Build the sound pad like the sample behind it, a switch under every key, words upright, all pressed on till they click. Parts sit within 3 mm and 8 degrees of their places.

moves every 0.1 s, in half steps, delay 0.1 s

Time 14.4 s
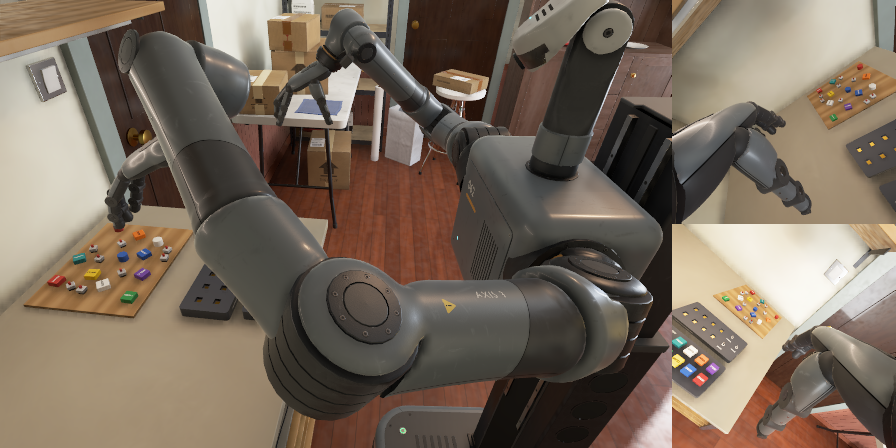C535 R479586484500600499400500503096t517487622i529606624m506607625r482607621e569597505 L437581376500600500600500498096t517513622i529394623m506393625r482393621e500557298

hold
E491501
E467504
E434509
E401513
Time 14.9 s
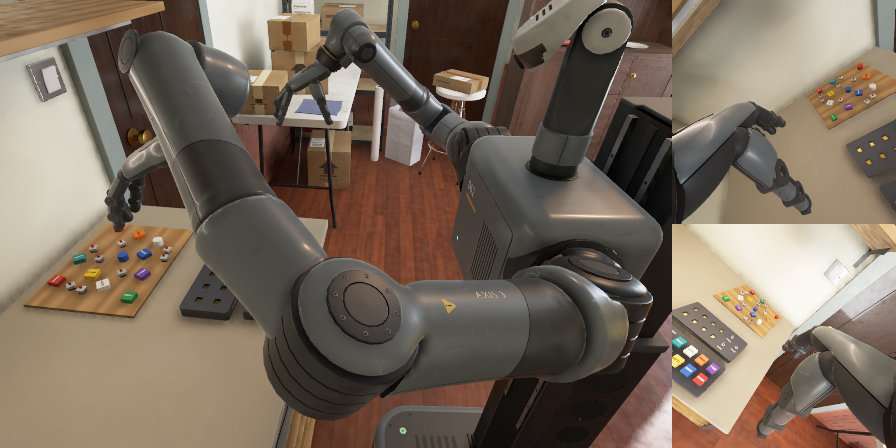C535 R479586484500600499400500503096t517487622i529606624m506607625r482607621e569597505 L437581376500600500600500498096t517513622i529394623m506393625r482393621e500557298

E378516
E367517
E371517
E390514
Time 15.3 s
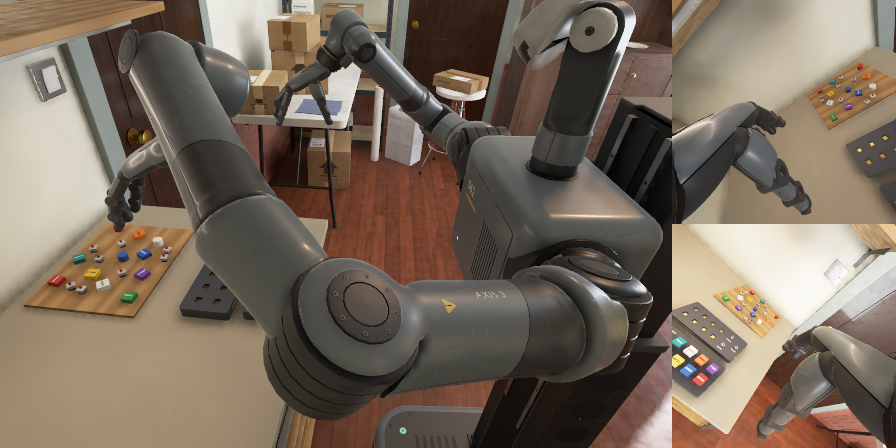C535 R479586484500600499400500503096t517487622i529606624m506607625r482607621e569597505 L437581376500600500600500498096t517513622i529394623m506393625r482393621e500557298

E422510
hold
hold
hold
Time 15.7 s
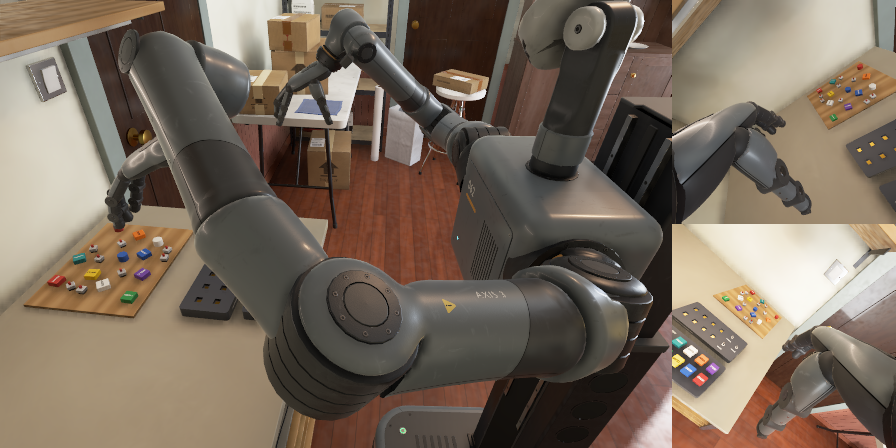C535 R479586484500600499400500503096t517487622i529606624m506607625r482607621e569597505 L437581376500600500600500498096t517513622i529394623m506393625r482393621e500557298

hold
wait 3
E504500
E518500
E540500
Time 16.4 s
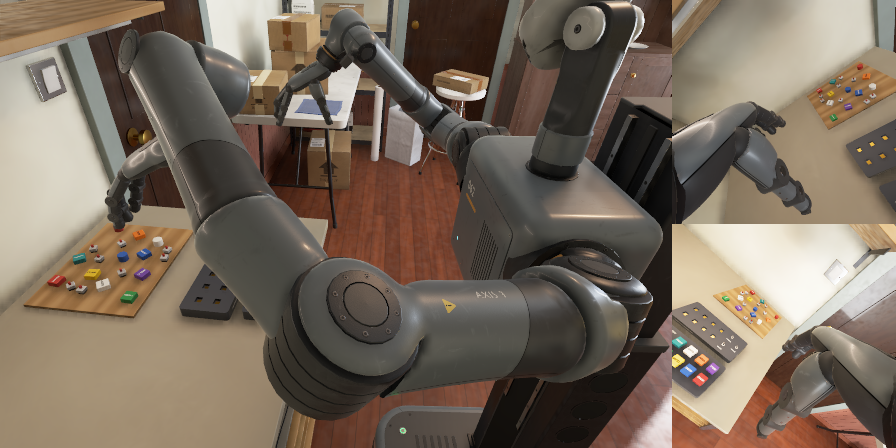C535 R479586484500600499400500503096t517487622i529606624m506607625r482607621e569597505 L437581376500600500600500498096t517513622i529394623m506393625r482393621e500557298

E566499
E593499
E617498
E639498
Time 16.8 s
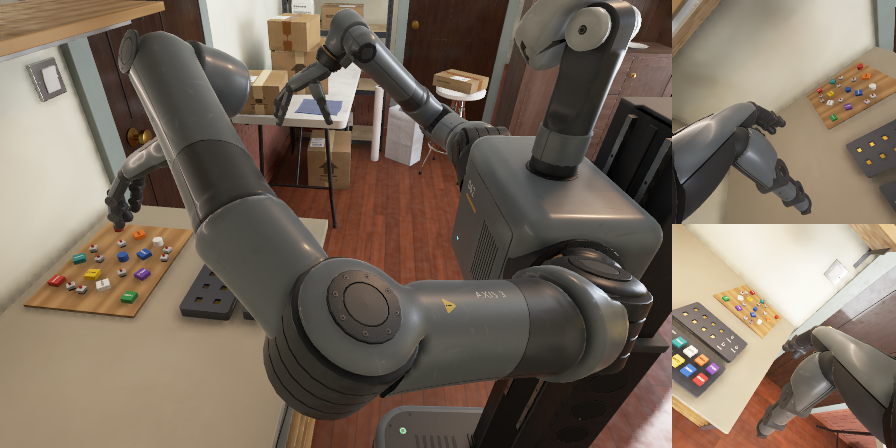C535 R479586484500600499400500503096t517487622i529606624m506607625r482607621e569597505 L437581376500600500600500498096t517513622i529394623m506393625r482393621e500557298

E655497
E667497
E674497
E675497
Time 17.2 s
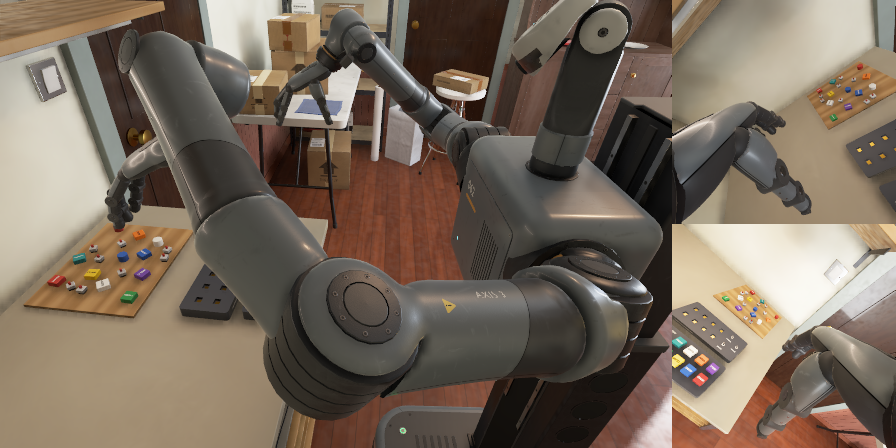C535 R479586484500600499400500503096t517487622i529606624m506607625r482607621e569597505 L437581376500600500600500498096t517513622i529394623m506393625r482393621e500557298

E671498
E661498
E647498
E628498
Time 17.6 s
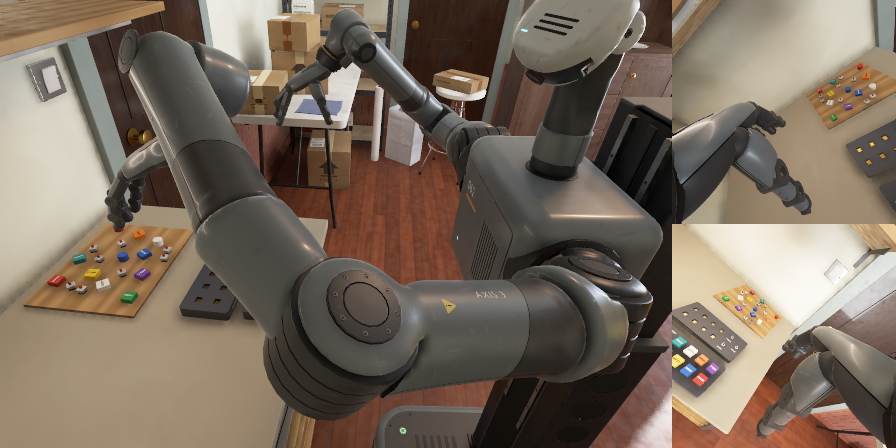C535 R479586484500600499400500503096t517487622i529606624m506607625r482607621e569597505 L437581376500600500600500498096t517513622i529394623m506393625r482393621e500557298

E605498
E579499
E550499
hold
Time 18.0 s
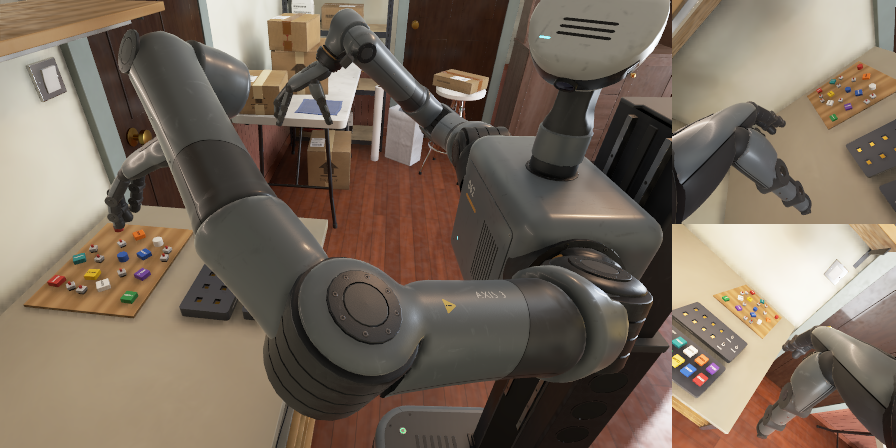C535 R479586484500600499400500503096t517487622i529606624m506607625r482607621e569597505 L437581376500600500600500498096t517513622i529394623m506393625r482393621e500557298

hold
hold
hold
hold
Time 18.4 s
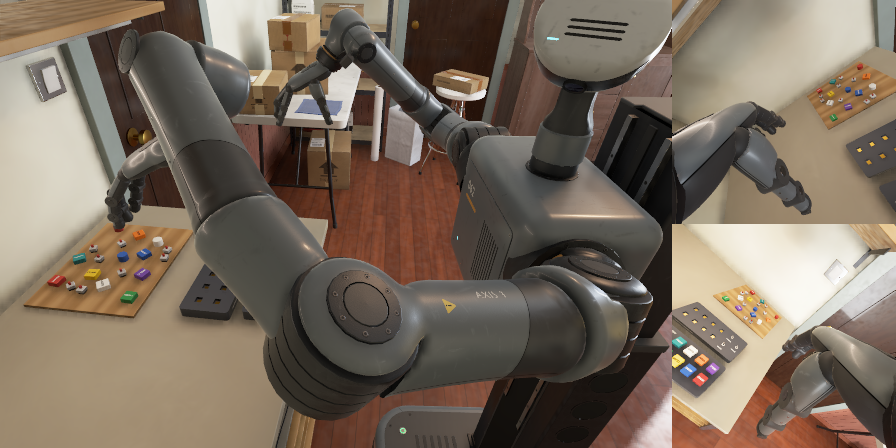C535 R479586484500600499400500503096t517487622i529606624m506607625r482607621e569597505 L437581376500600500600500498096t517513622i529394623m506393625r482393621e500557298

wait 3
Re502498499 Le499496498
R500502500e506496498 L500502500e499492496
Re508494497 Le499488496
Re509492496 Le498484494
Re512488496 Le500480493
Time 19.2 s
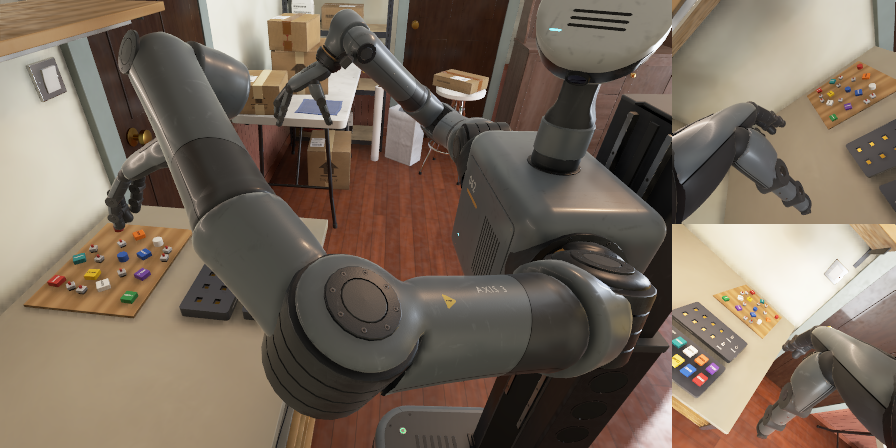C535 R479586484500600499400500503096t517487622i529606624m506607625r482607621e570596504 L437582376500600500600500498096t517513622i529394623m506393625r482393621e500554297

Re514486495 Le500480493
Re515486494 Le498480494
Re517484493 Le498476494
R502500499e517482493 Le498476494
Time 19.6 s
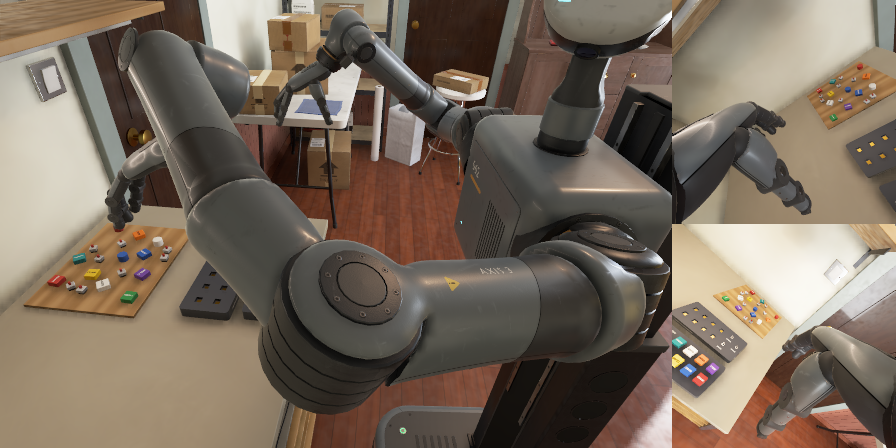C535 R479586484500600499400500503096t517487622i529606624m506607625r482607621e574592503 L437582376500600500600500498096t517513622i529394623m506393625r482393621e500549296

R502498499e517482493 Le498476494
R500498500e517480493 Le498476494
Re515480494 Le499478496
Re512484493 Le499482496
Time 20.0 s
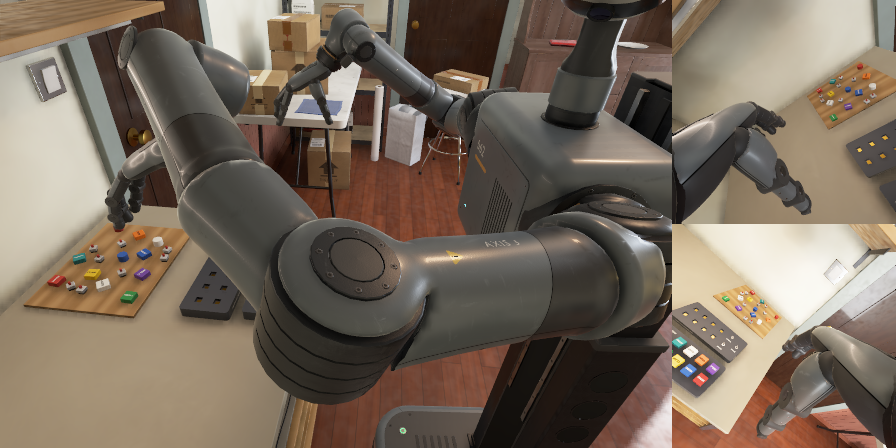C535 R480586484500600499400500503096t517487622i529606623m506607625r482607621e577588501 L437582376500600500600500498096t517513622i529394623m506393625r482393621e499544295

R500498500e509488496 L500498500e500486497
Re508490497 Le499488498
hold
hold
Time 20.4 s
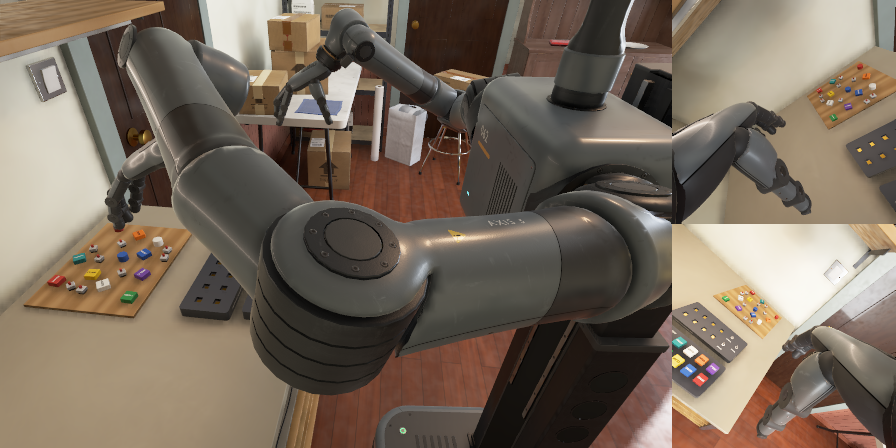C535 R480586484500600500400500503096t517487622i529606623m506607625r482607621e579586500 L437582376500600500600500498096t517513622i529394623m506393625r482393621e499542294

hold
hold
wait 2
Lm500504500
Lm500524498r501516502
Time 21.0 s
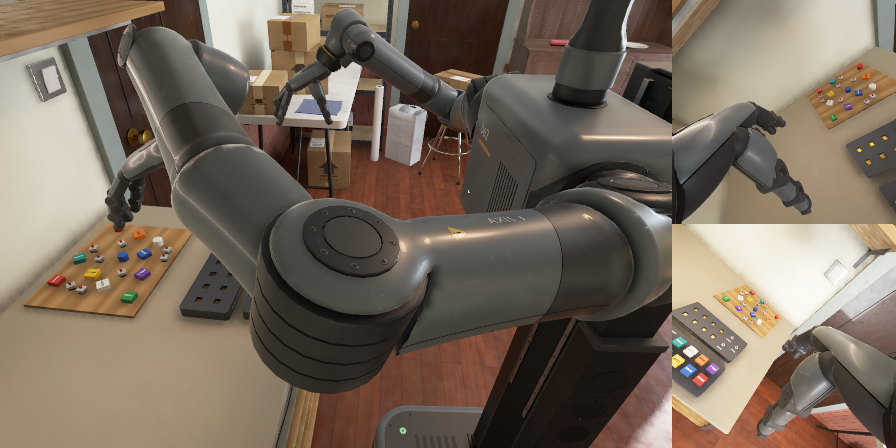C535 R480586484500600500400500503096t517487622i529606623m506607625r482607621e578586500 L437582376500600500600500498096t517513622i529394623m506394625r482393621e499542294

Lm500551481r504543493
Li500501500m500556457r505563466
Lm500537456r503550448
Lm500515471r501525457
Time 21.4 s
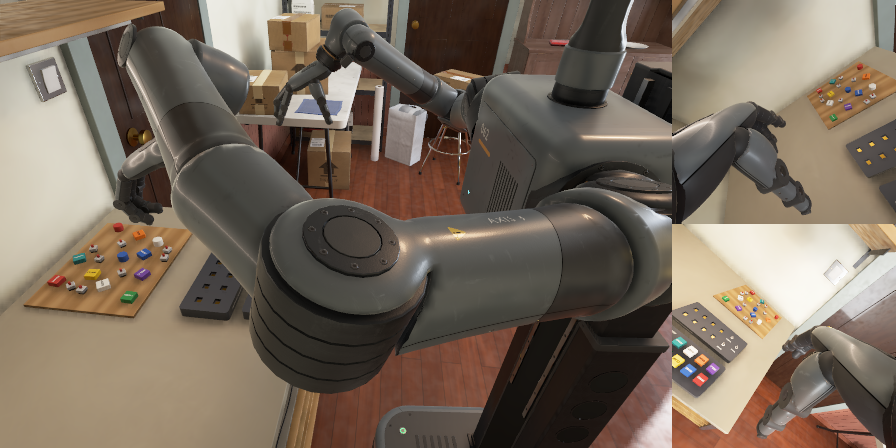C535 R480586484500600500400500503096t517487622i529606623m506607625r482607621e578586500 L437582376500600500600500498072t517513622i529395624m506453588r487455592e499542294

hold
Lm500502495r500501493
Lr500500495
L501500502502500499500m500500497
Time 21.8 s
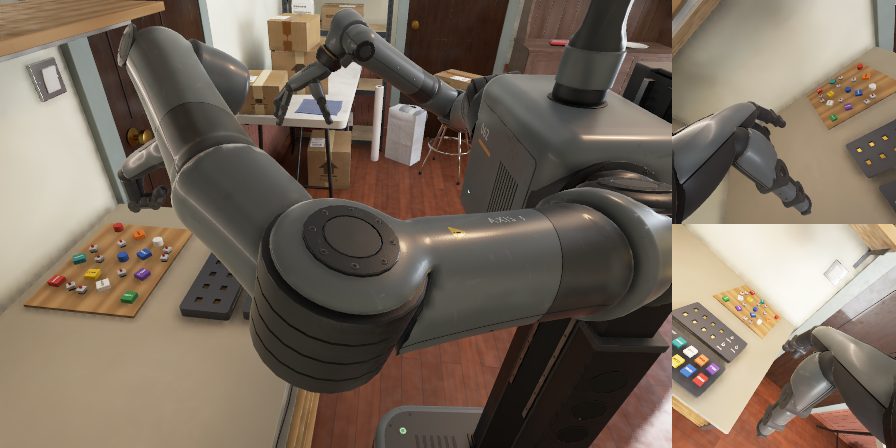C535 R480586484500600500400500503096t517487622i529606623m506607625r482607621e578586500 L437582376500600500600500498071t517513622i529395624m506456576r487460569e499542294

L503504508506500498500
L507510520513500498500
L514514532522502496500
L517518544530502493500
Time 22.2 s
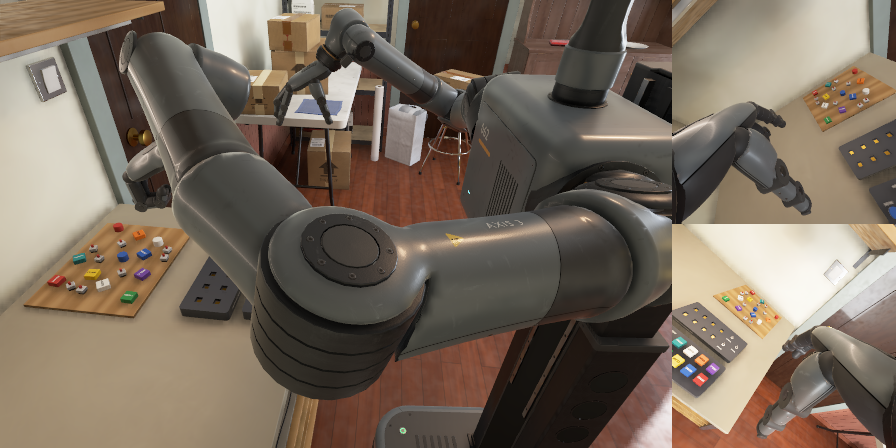C535 R480586484500600500400500503096t517487622i529606623m506607625r482607621e578586500 L438583381502599510600498497071t517513622i529395624m506456575r487460567e499545294

L522518553537500490500
L529516563547498486500e500538493
L536510570556498482500e502542489
L541500574563494478500e507550485
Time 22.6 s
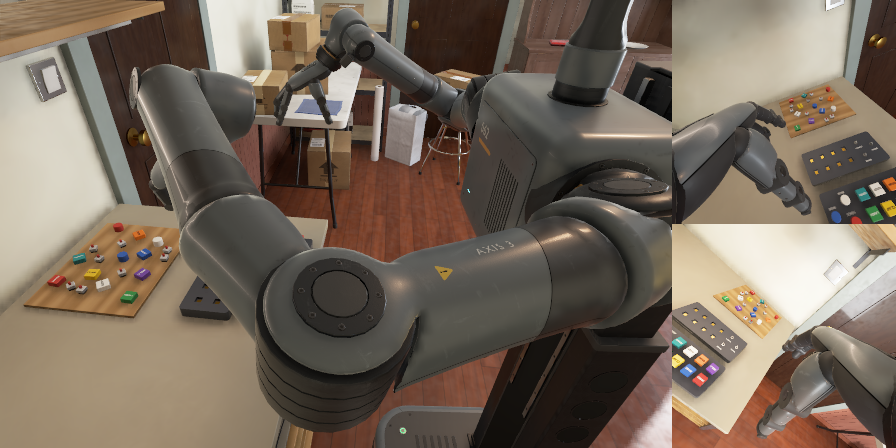C535 R479586484500600500400500503096t517487622i529606623m506607625r482607621e579585500 L445586396512590542599489496071t517513622i529395624m506456575r487460567e499552292

L543488573570492471500e510558483
L541470569578488465500e512566486
L538456559585484460500e517570485
L532440544590482454500e523574483
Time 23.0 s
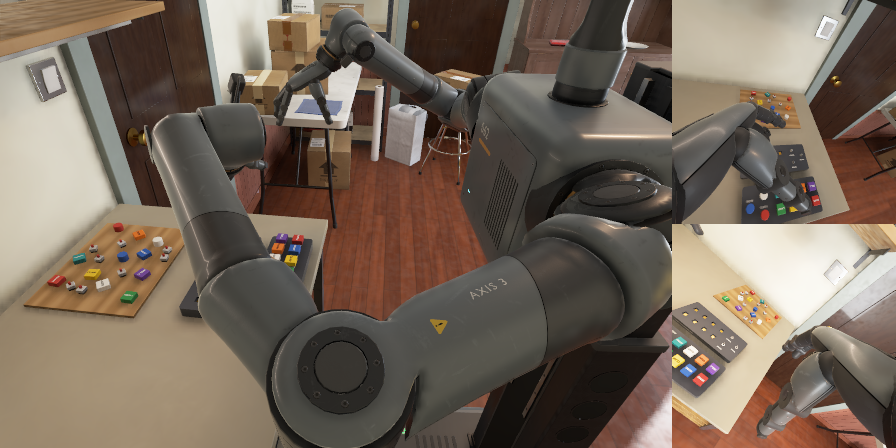C535 R479586484500600500400500503096t517487622i529606624m506607625r482607621e579586500 L454579412523548584594467492071t517513622i529395624m506456575r487460567e502566289

L521424522594478446500e530578480
L505412496600476440500e536580481
L487408465604474436500e544584483
L468414432606472432500e551584482
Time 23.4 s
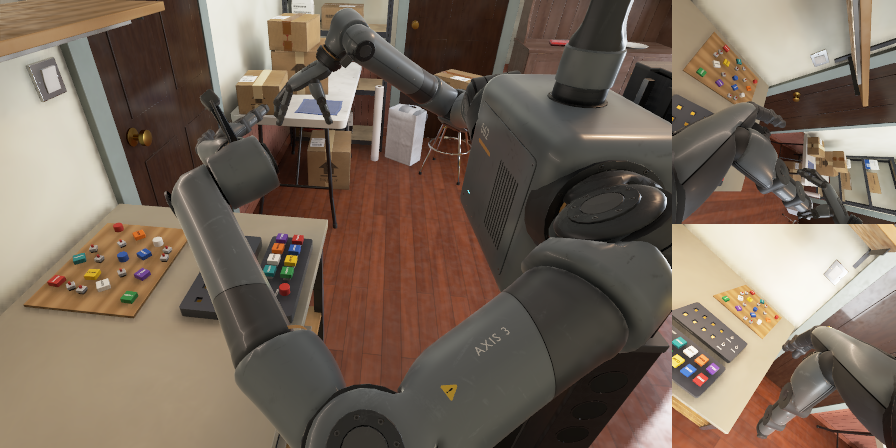C535 R480586484500600499400500503096t517487622i529606623m506607625r482607621e579586500 L455558412511471595576441473071t517513622i529395624m506456575r487460567e509582285

L452428397610470430500e558582485
L440448360614468429500e567582486
L435476330617466429500e575580487
L437508306619464433500e580574491
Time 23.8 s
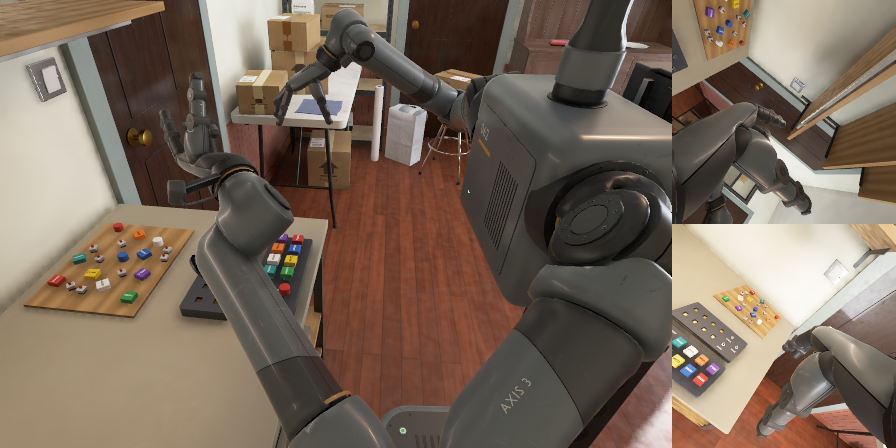C535 R479586484500600499400500503096t517487622i529606623m506607625r482607621e578586500 L441545382461417540554444437071t517513622i529395624m506456575r487460567e522598281

L443542286622460433500e585568495
L461574273627458440500e588562498
L482600265632454446500e586554499
L506620268637450454500e584546503
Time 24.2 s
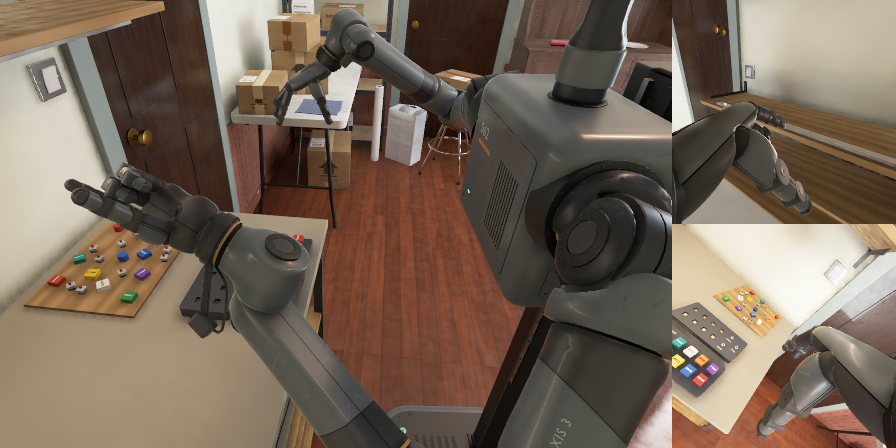C535 R480586484500600499400500503096t517487622i529606623m506607625r482607621e578586500 L431560330428449453560488421071t517513622i529395624m506456575r487460567e541611280

L529630288638448466500e578536508
L548630319632446478500e569528509
L562620348622444488500e559524509
R500500500 L571610377611444496500e553520511
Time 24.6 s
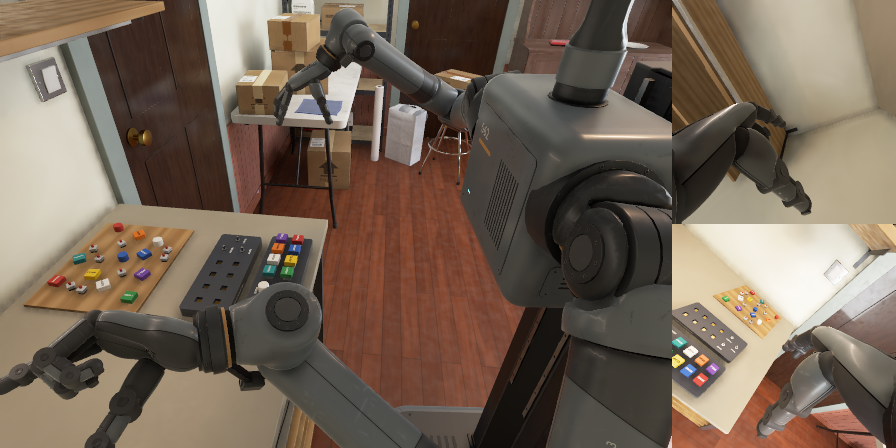C535 R480586484500600499400500503096t517487622i529606624m506607625r482607621e579586500 L441591288452531418586536464071t517513622i529395624m506456575r487460567e557617280

L573600400602442500500e545516511
L574590419591442503500e540512511
L573578434580442504500e536508508
L571568448569442506500e533506508
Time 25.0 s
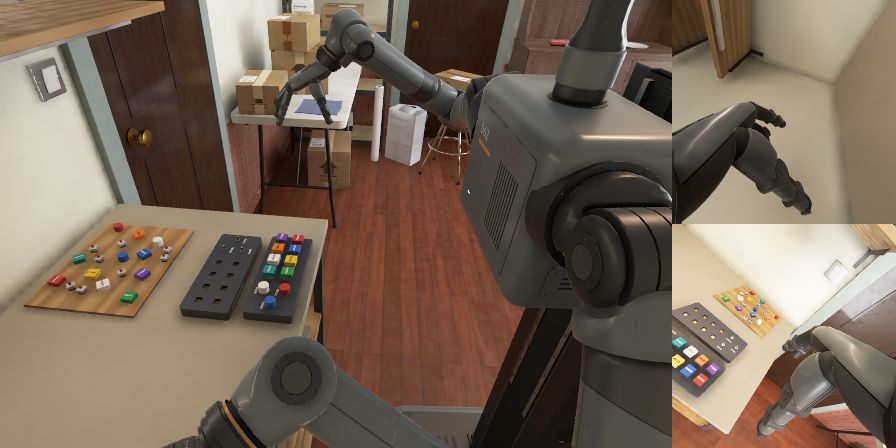C535 R480586484500600500400500503096t517487622i529606624m506607625r482607621e578586500 L458612271482581444586541530071t517513622i529395624m506456575r487460567e567619282

L569558459559446506500e530506508
L564548468551450505500e528504507
L557540473542454504500e522502506
L549532479534460502500e518502504
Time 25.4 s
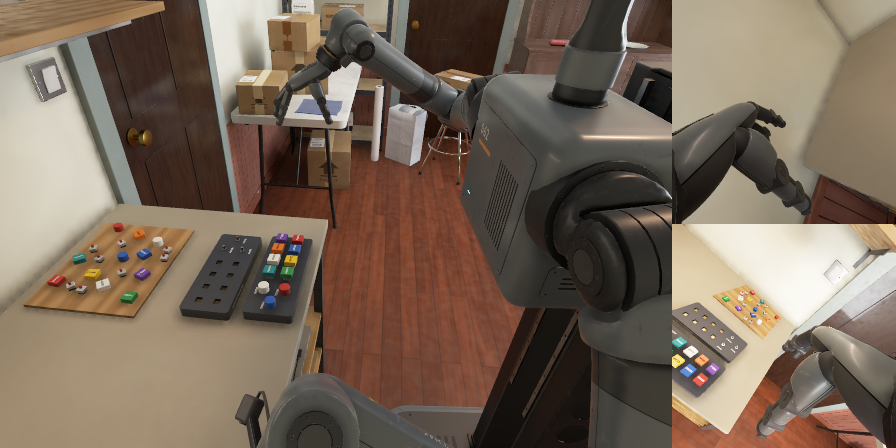C535 R480586484500600500400500503096t517487622i529606623m506607625r482607621e578586500 L473624264493597475564523573071t517513622i529395624m506456575r487460567e574620284

L543526484528466502500e515502504
L535520490523472501500e512500503
L527516493514478499500e510500503
L518510494509486499500e506500501
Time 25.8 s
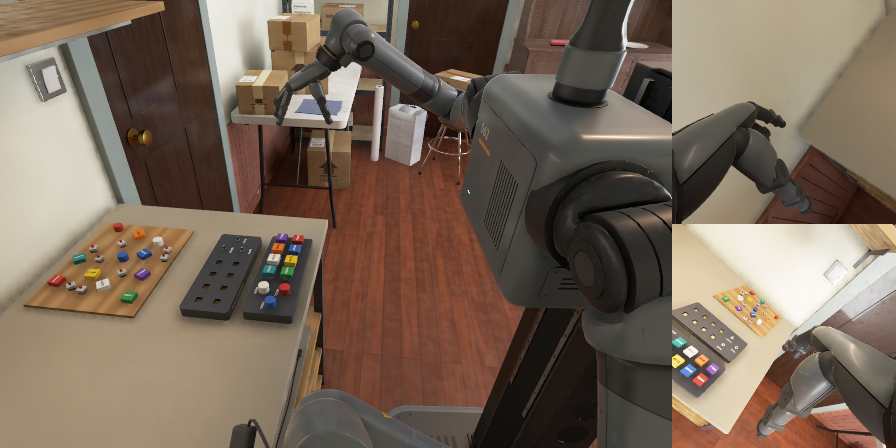C535 R480586484500600500400500503096t517487622i529606624m506607625r482607621e578586500 L481629262496599491546510588071t517513622i529395624m506456575r487460567e577621285

L508504497504494499500
hold
L500500500500500500500
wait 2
R511512512 Lt500496501i499509501
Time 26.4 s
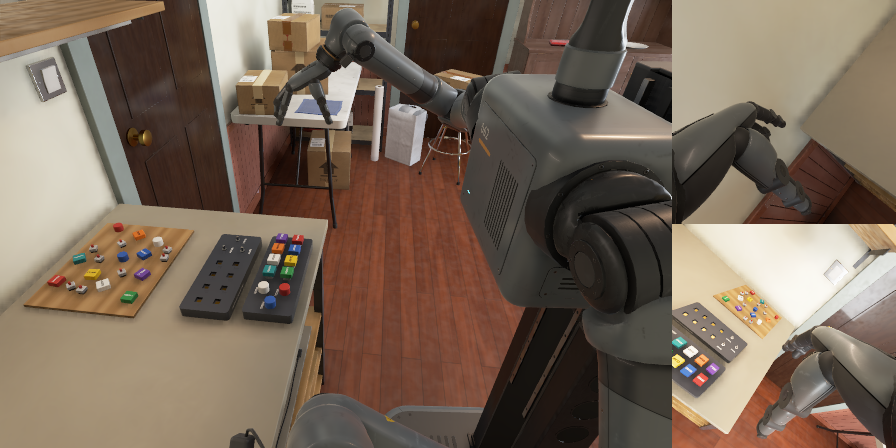C535 R480586484500600500400500503096t517487622i529606623m506607625r482607621e579586500 L482630262496600493544508590071t517513622i529395624m506456575r487460567e577621285

R522524526499500498500 Lt500490502i499515502
R535540538 Lt500489501i499516501
R549556546500500497500 Lt500489500i499513500
R559572546501500494500 Lt500488500i499511500
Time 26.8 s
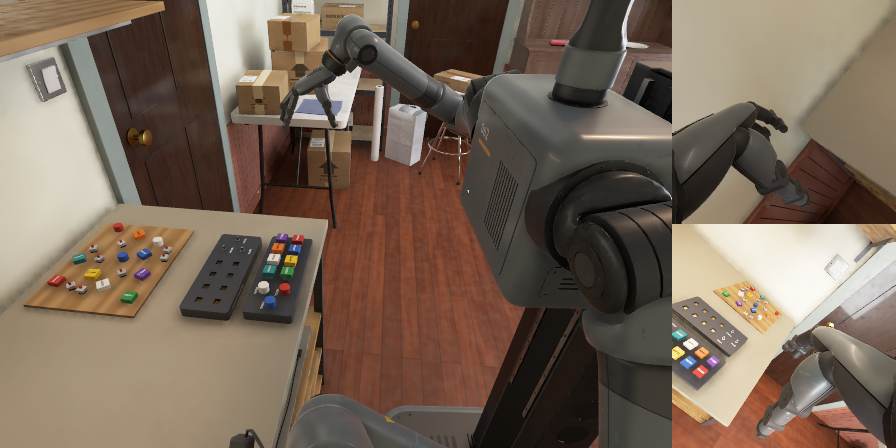C535 R485593490501600499400501503096t517487622i529606623m506607625r482607621e587592496 L482630262496600493544508589053t517503624i527410625m506456575r487460567e577621285

R563580543501500494500 Lt500487500i499512500
R566586536501500494500 Lt500486500i499512500
R568592529501500494500 Lt500488500i500505500
R567594520501500494500 Lt499500500
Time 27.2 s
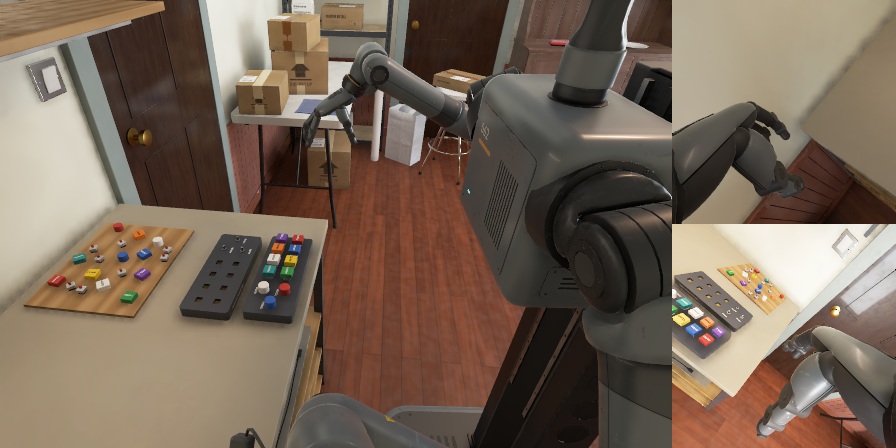C535 R500611499505600499400505503096t517487622i529606623m506607625r482607621e604600485 L482630262496600493544508589031t517488623i526424625m506456575r487460567e577621285

R565594512501500494500 Lt500498500i500504499m500500499r500500499
R565594504501500494500 Lt500502500i500502500m500499500
R566594499499500496500 Lt500496500i500502500m500499500
R565596494499500496500 Lt500495500m500500501
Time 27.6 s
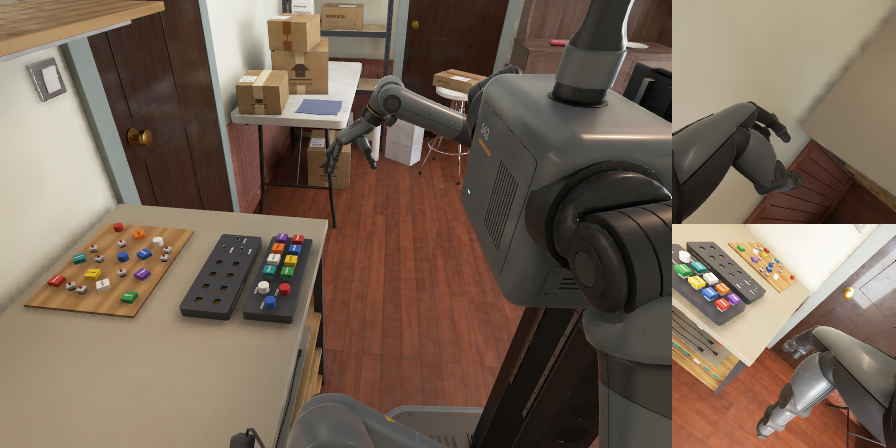C535 R514632501509600499400509503096t517487622i529606623m506607625r482607621e618602472 L482629262496600493544508589028t517486624i526427625m506456575r487460566e577621285

R566596492501500494500
R565594487501500494500 Li500504500m500501499
R564594483499500496500 Li500501500m500500499
R563594478499500496500 Lt500497500i500503500
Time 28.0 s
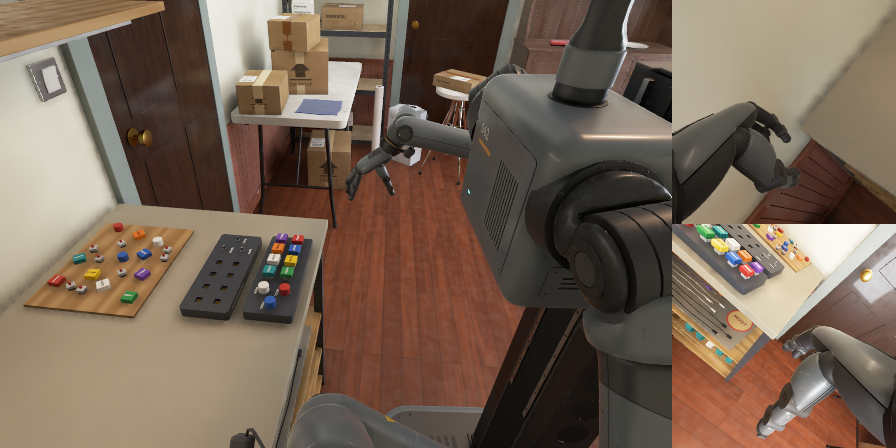C535 R529653499512599499401512502096t517487622i529606623m506607625r482607621e627601459 L482629262496600493544508589023t517482624i526428625m506456575r487460566e577621285

R564594476501500494500 Lt500499500i500498500
R564594473501500494500 Lm500500501
R565592470499500496500
R565592470499500496500
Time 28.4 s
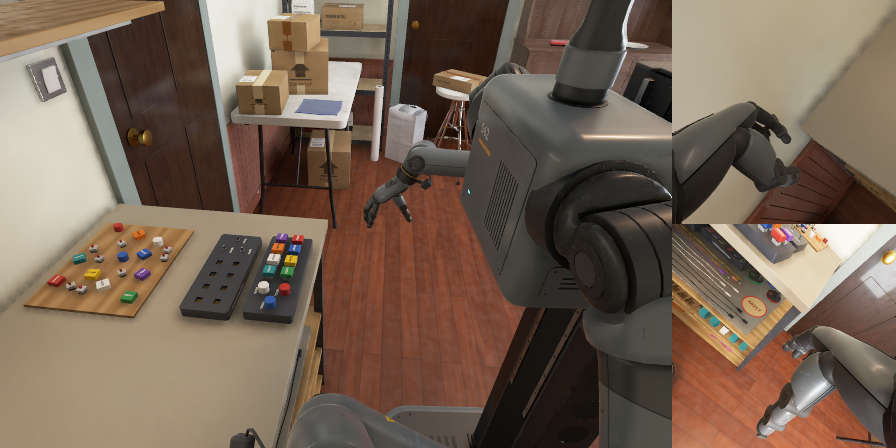C535 R544673493516599500401516502096t517487622i529606623m506607625r482607621e633600448 L482630262496600493544508589022t517480624i526427625m506456575r487460566e577621285

R565592467501500494500
R566590464501500494500
R564588463499500496500
R563588461499500496500e507492490
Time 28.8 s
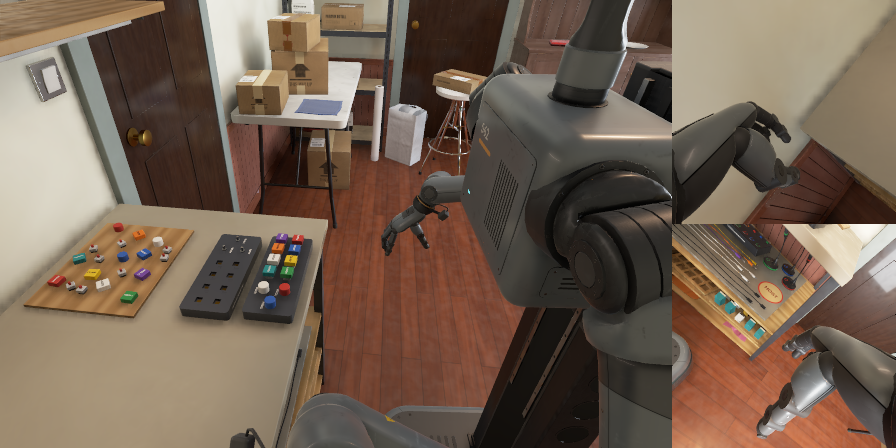C535 R558693486519598500402519502096t517487622i529606623m506607625r482607621e635599440 L482630262496600493544508589022t517480624i526427625m506456575r487460566e577621285

R567588459498500494500e506492498
R569586459499500496500
R567584459499500496500e498502494
R561572461501500494500e500500507
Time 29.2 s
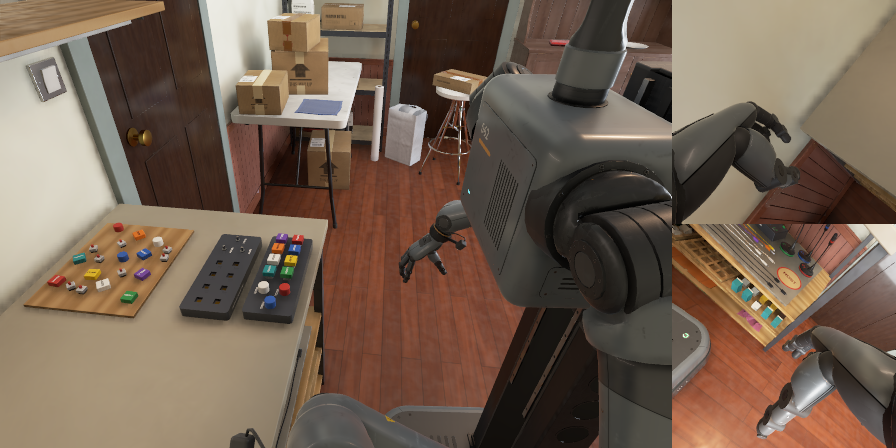C535 R574712477523597499403523502096t517487622i529606623m506607625r482607621e635598439 L482629262496600493544508589022t517480624i526427625m506456575r487460566e577621285

R551556468e498502507
R540542476
R525530484499500498500
R514516492
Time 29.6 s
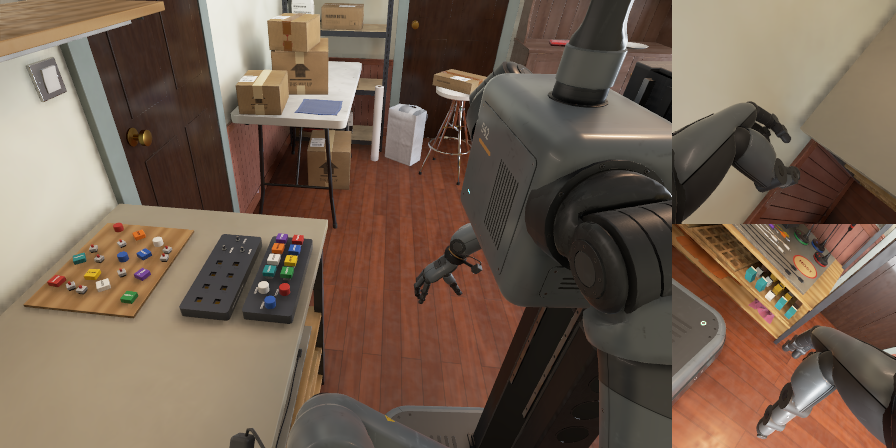C535 R584724470525597499403525502096t517487622i529606623m506607625r482607621e634599440 L482629262496600493544508589022t517480624i526427625m506456575r487460566e577620285

hold
hold
hold
B500500498
B501500494
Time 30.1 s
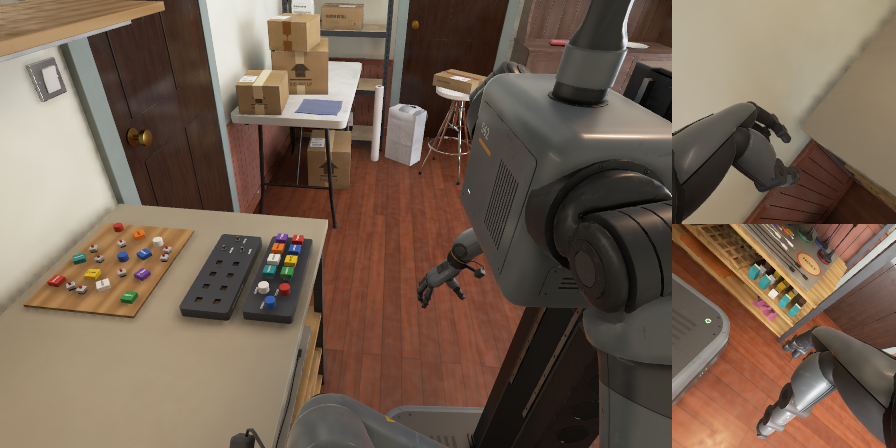C535 R585725470526597499403526502096t517487622i529606623m506607625r482607621e634599440 L482630262496600493544508589022t517480624i526427625m506456575r487460566e577620285

B502500487
B502500479
L498500501 B503500471
B504500465
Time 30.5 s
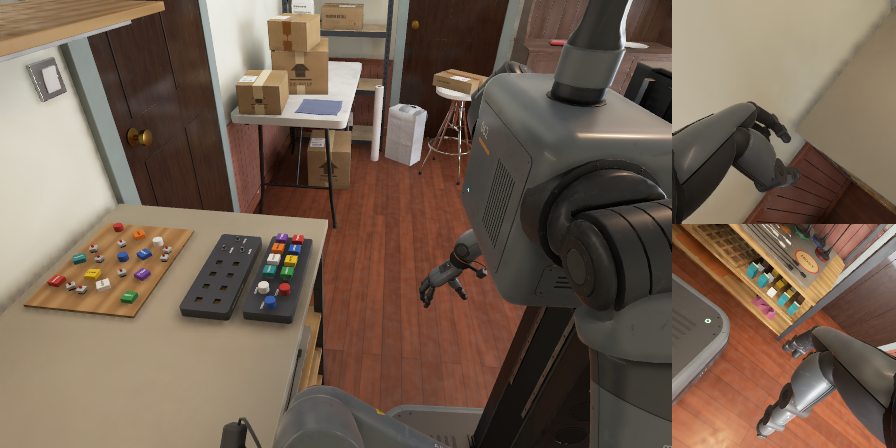C535 R588725470526597498404526506096t517487622i529606623m506607625r482607621e637599437 L476630267496600493548508587022t517480624i526427625m506456575r487460566e571620286

B504500459
R500500500 L498500501 B505500454
B506500448
L499500501 B506500443
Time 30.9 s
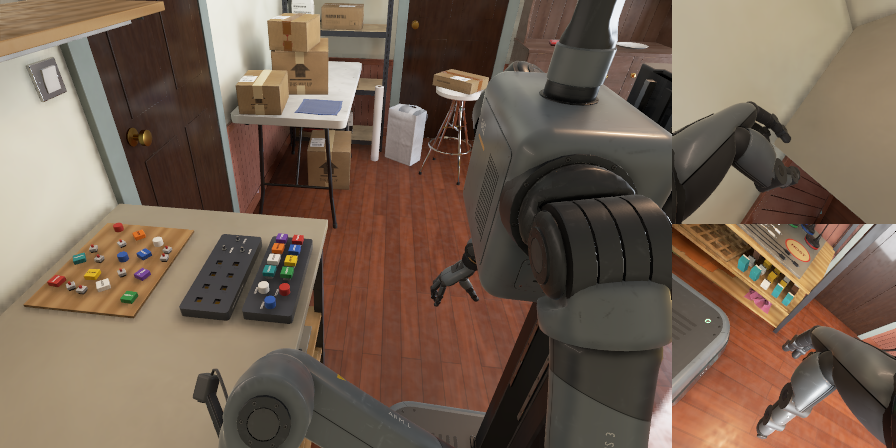C535 R598725469525597495405526518096t517487622i529606623m506607625r482607621e642599430 L461629282495600493559508581022t517480624i526427625m506456575r487460566e557621289

B507500438
R501500498 B508499433
L499500502 B508499428
R500500500 B508499425
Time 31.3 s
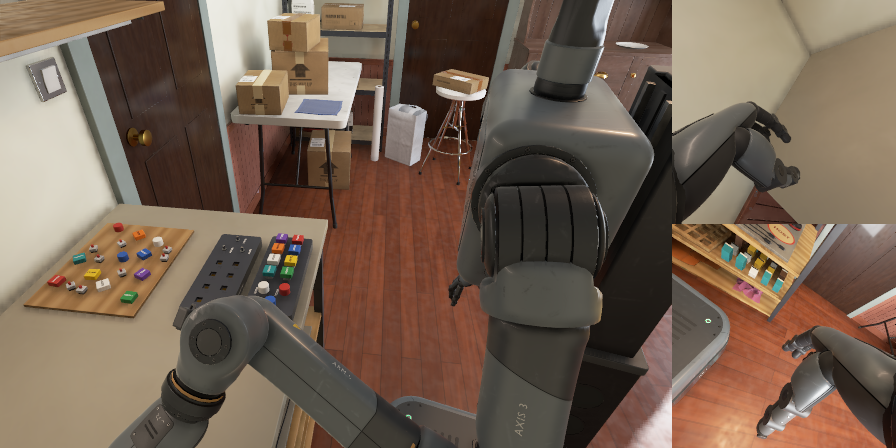C535 R613725466524597490410526536096t517487622i529606623m506607625r482607621e649599419 L442630309494600494573508568022t517480624i526427625m506456575r487460566e536621298

B508499422
L502498501 B509499420
B509499417
B509499416
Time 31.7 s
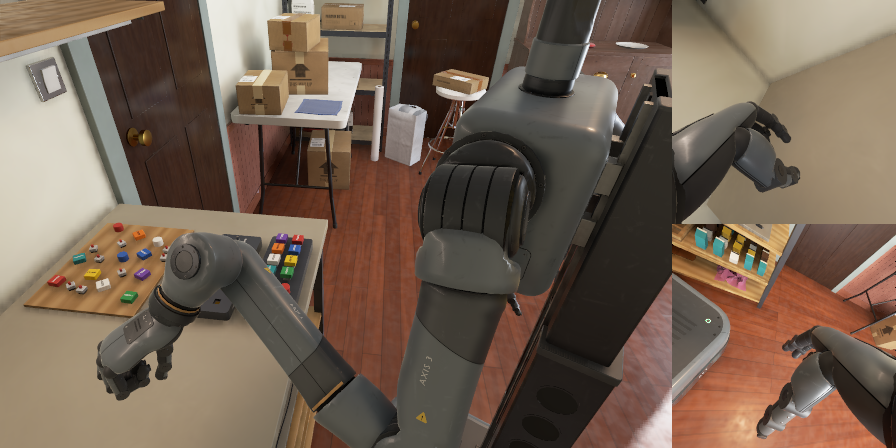C535 R629725458521597485421526556096t517487622i529606623m506607625r482607621e653599404 L426629346493600496587508549022t517480624i526427625m506456575r487460566e515621313

B509499415
B510499415
B510499415
B509499415
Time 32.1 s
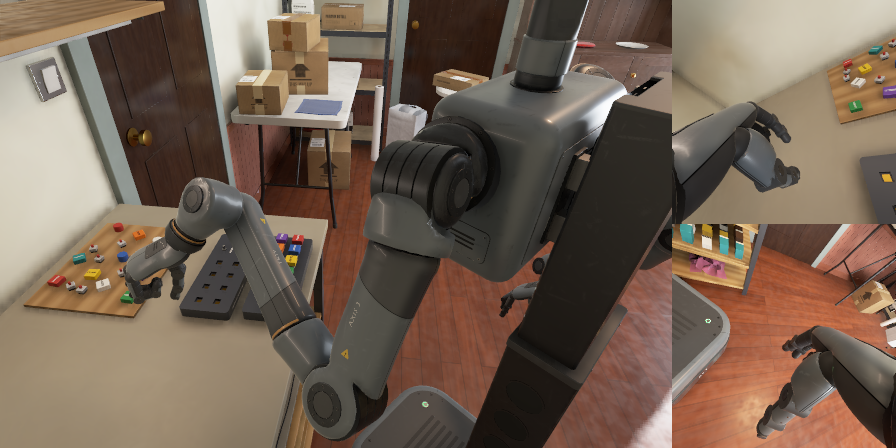C535 R644725446516597480438526574096t517487622i529606623m506607625r482607621e654599387 L420629389492600498596508525022t517480624i526427625m506456575r487460566e497621334

B509499417
B509499419
B509499422
B508499425
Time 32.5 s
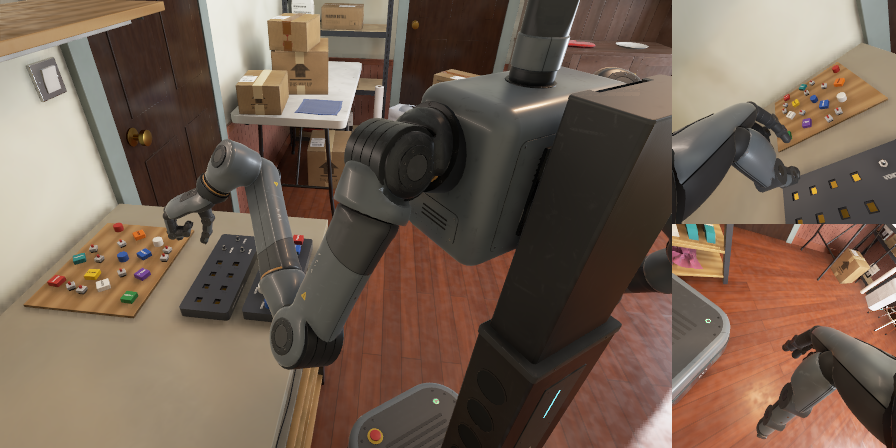C535 R656725431511597477459526587096t517487622i529606623m506607625r482607621e650599371 L424629431492600500600508501022t517480624i526427625m506456575r487460566e485621359

B508499429
B507499434
B507499438
B506499442
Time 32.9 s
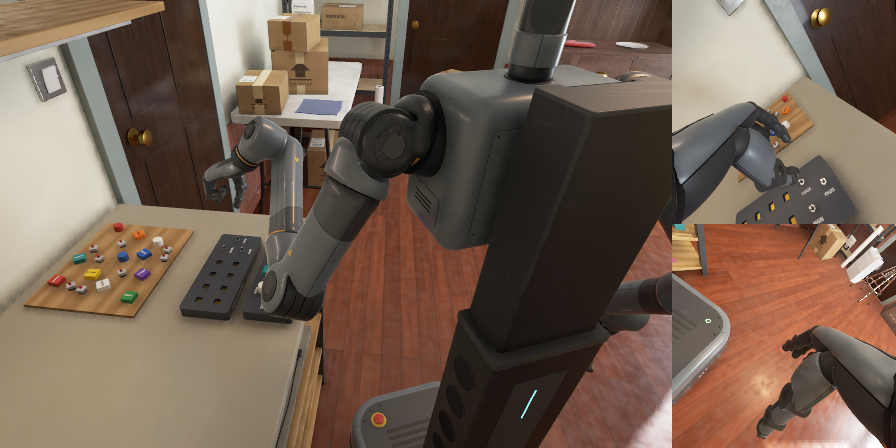C535 R662725416505597475478526594096t517487622i529606623m506607625r482607621e645599359 L435629465492600501598508480022t517480624i526427625m506456575r487460566e480621381

L499500498 B506499447
B505499454
B504499460
B503499466
